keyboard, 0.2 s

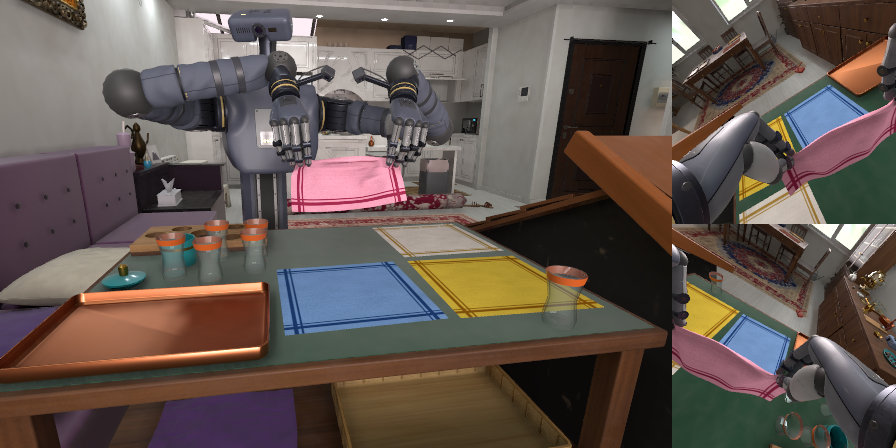R -63 69 774, 16 99 0, 13 -2 -99, 0, tips 15 45 122, 19 56 125, 3 52 124, -13 50 122, -28 52 109. L 120 72 793, -15 99 -4, -13 2 99, 0, tips 15 -35 123, 21 -47 124, 4 -45 124, -13 -47 121, -28 -49 109. Base. Camera 286, 0 26 97, 100 0 0

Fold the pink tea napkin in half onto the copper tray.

B 0 0 -1.6
